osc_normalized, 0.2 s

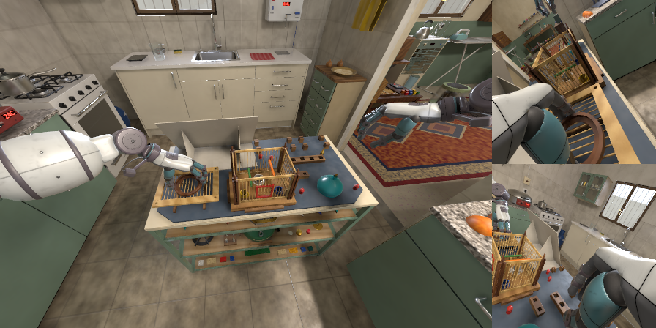R 555 -543 282, 15 27 -95, 85 47 26, 26, tips 21 35 153, 30 81 155, 6 82 155. L 667 117 95, 0 -1 -100, -5 100 -1, 107, tips 21 4 154, 30 -122 155, 5 -126 155. Base. Head -14 46. Camera 210 -19 628, 68 -16 -72, -24 -97 0

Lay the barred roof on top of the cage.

[0.000, 0.000, 0.000, 0.000, 0.000, 0.000, 0.56, 0.000, 0.000, 0.000, 0.000, 0.000, 0.000, 0.000, 0.000, 0.000, 0.000, -0.027, 0.261, 0.000, 0.000, 0.000, -0.55, 0.000, 0.000, 0.000, 0.000, 0.000, 0.000, 0.000, 0.000, 0.000, 0.000, 0.000, 0.000, 0.000, 0.000]
